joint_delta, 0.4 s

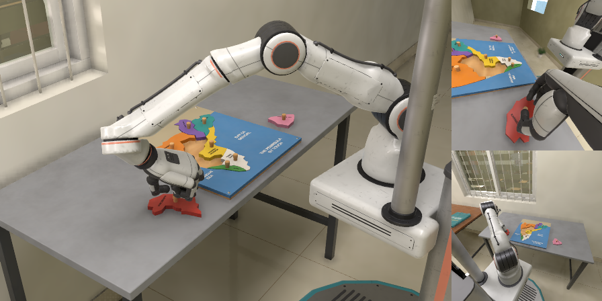R joints -55 54 69 -57 115 148, 473 387 42, 29 -17 -94, -49 -87 0, 14, tips 25 41 154, 24 92 156, 9 62 105, -14 57 94, -30 56 84. Torso joints 471. Base. Camera -513 1162 870, 62 -61 -49, -70 -71 -1

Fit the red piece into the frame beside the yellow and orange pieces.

R502512502515479512499t500500500i500499500m500500500r500500500l500500500
